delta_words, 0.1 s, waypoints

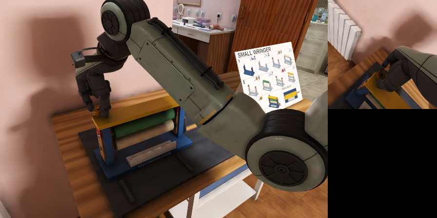R -171 277 464, 0 100 0, -74 0 67, 20, tips 17 28 149, 25 81 151, 8 54 86, -13 50 77. Base. Camera 474, 1 51 86, 100 -2 0

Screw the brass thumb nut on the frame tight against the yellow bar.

R up 1 close 7t486507500i513494500m500500499r500500500 B500500500
